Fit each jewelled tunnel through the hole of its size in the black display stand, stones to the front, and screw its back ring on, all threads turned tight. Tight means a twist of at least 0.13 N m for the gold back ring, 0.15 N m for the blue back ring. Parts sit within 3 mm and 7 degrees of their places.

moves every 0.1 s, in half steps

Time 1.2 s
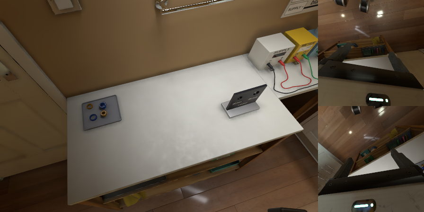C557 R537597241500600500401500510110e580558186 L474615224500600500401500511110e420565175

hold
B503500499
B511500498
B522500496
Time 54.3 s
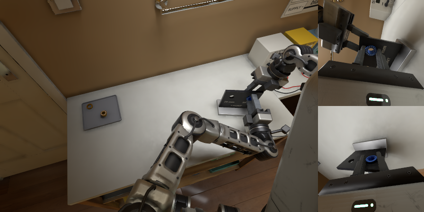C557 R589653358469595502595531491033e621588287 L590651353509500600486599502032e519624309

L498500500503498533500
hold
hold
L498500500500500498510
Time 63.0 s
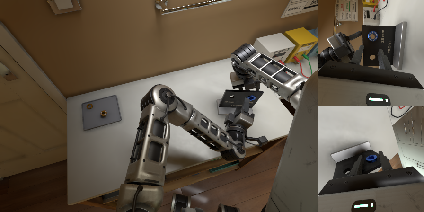C557 R589650358544590498590456493044e592593293 L575648344548513587479598496042e497605319

R482438501507486491500 L383484487478538485500e307464495
R478420497507476491500 L382484494484526485495
R466412487505460495500 L374486502490516488500
R453416475504446499500 L372488507495510493500
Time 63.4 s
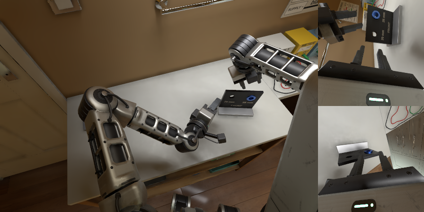C557 R583633357547587514587451511044e595579290 L548645343564517575487598488037e457598313

R446430470503438505500 L367490513498506498500
R442450467503438509500 L366494518502502502500
R436466466502440512500 L369496521503498509500e378526371
R433472464502442514497 L371498521504498513500e396542359
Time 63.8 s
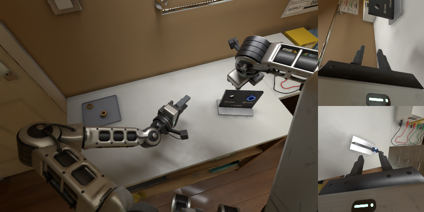C557 R570623349530589535575456549044e605565282 L520644347564519574483598490037e426599289

R425478461503442519497 L369500525506498515500e424540357
R418486455503440521497 L365502526505496519500e446530371
R410494454503442523500e525496494 L363504526502496525500e468510392
R406502454502444525500e528512500 L365504526500496526500e480494418
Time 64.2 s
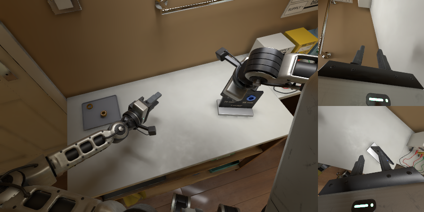C557 R551620340498590544553464576041e613562279 L492644352560525576469595492037e414606262

R404512455502446531500e529530508 L352512529497498532500e488488431
R403518457499450536500 L358510529493500531500e495494451
R404526464496456544500 L366514531487500532500e498500475
R409530470493462549500 L364520530481498534500e499498494
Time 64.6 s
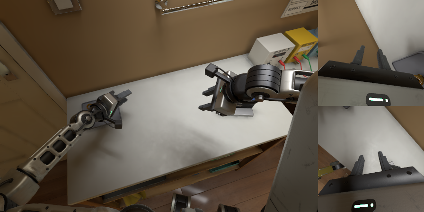C557 R530624331457583535531477592041e619571282 L460647358550545574447584486037e412604251

R418534478490470555500 L365526526473500534500
R429536487489478557500 L367532525462500537500
R446534496490488555500 L373538522450500539500
R459528502491494547500 L384542517441498542500
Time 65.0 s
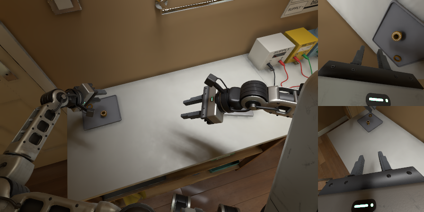C557 R516631328423560522523495597041e624593287 L431654363533577555427558464037e413603259

R473520504493498533500 L403544512435494541500
R486512502497500520500 L420544506434488537500
R494504501499502510500 L441542499439484531500
R498502500 L462536498449484527500
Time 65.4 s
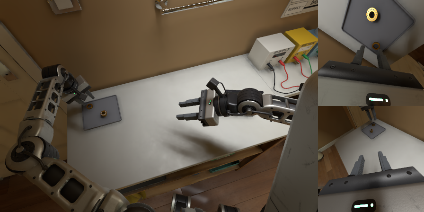C557 R513633329416550521524500597041e625604287 L415663364508599514422515439037e422604283

L480530499465488519500
L492524499478492511500
L498514498489496506500
hold
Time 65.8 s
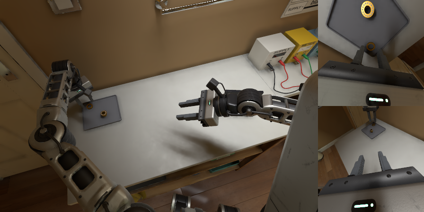C557 R513633329416550521524500597041e625604287 L413667363500600500425500434037e429606293

hold
hold
L500502502500504500500
L500506502500512500500
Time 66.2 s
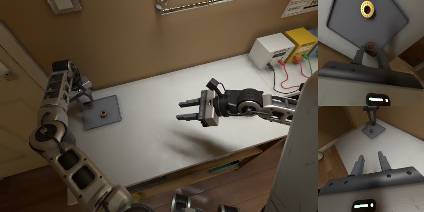C557 R513633329416550521524500597041e625604287 L413667364500600500423500436037e430606294

L500512502500522500500
L500516500500530500500
L500518500500528500500
L502518502500522500500
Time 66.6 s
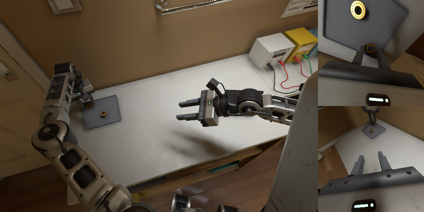C557 R513633329416550521524500597041e625604287 L413671364500600500412500452037e430607294

L502520502500512500500
L500520500500504500463
hold
L500504500
hold
L500502500
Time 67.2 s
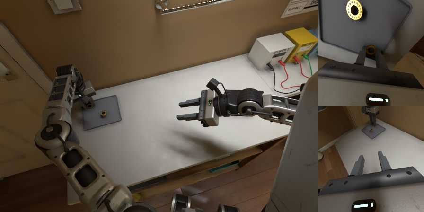C557 R513633329416550521524500597041e625604287 L413673364500600500411500455027e431608295

L500490500
L502474498500498500500
L515454494496488499500
L528444486492474499500e489472490
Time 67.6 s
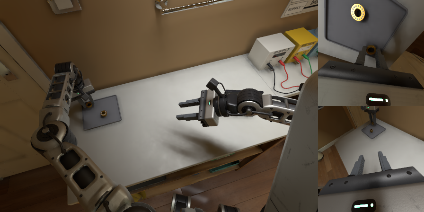C557 R513633329416550521524500597041e625604287 L414668363500600499412500452027e430606294

L543458480490462499500
L554476476486454498500
L556488474484452498500
L558488476486452498500
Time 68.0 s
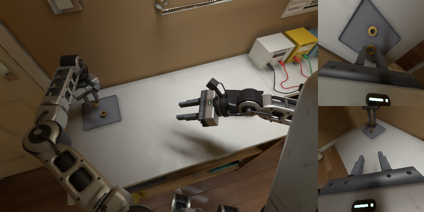C557 R513633329416550521524500597041e625604287 L425661359503599490432495427027e428603292

L558488476486450498500
L558488476486450498500
L560488477486450498500
L560488477486450498500
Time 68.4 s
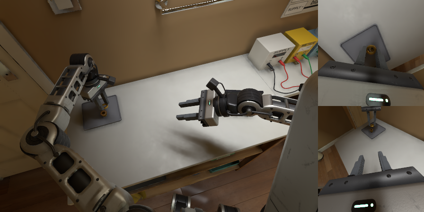C557 R513633329416550521524500597041e625604287 L438659353509598482463487408027e427603291

L558488476486450498500
L558488476486450498500
L558488476486450498500
L560488477486452498500
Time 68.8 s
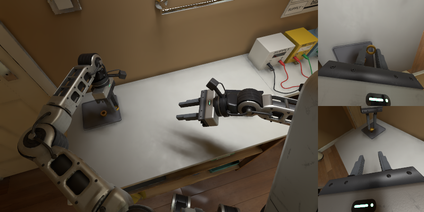C557 R513633329416550521524500597041e625604287 L451656348518596477499477403027e427603290

L560488479484452498500
L560488479484450498500
L560488479486450498500
L558488478488450498500e492494487
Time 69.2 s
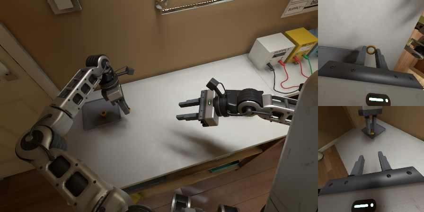C557 R513633329416550521524500597041e625604287 L464653343528593476533467412027e426603289

L558488480486450498500e494494489
L560488481486450496500e495498491
L560488481486450498500e494498489
R498498500 L560486481486450498500
